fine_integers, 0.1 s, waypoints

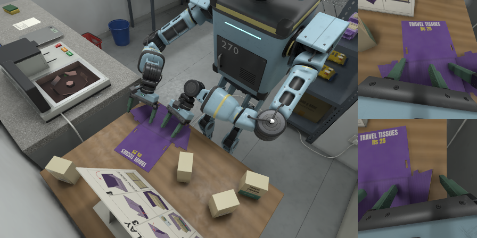R 561 -165 907, 51 11 -85, 30 -95 6, 110. L 528 -5 921, 67 -1 -74, -7 -100 -4, 60. Base. Camera 863 370 1644, -45 -42 -79, -72 70 3
56138,-16528,90660,-29613,-4790,-8473,11000,52834,-541,92134,-29104,1257,-11313,5972,0,0,0

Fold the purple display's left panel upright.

56421,-16524,89460,-29601,-4783,-8514,10999,52110,864,92134,-28905,-21,-11350,5972,8,20,1
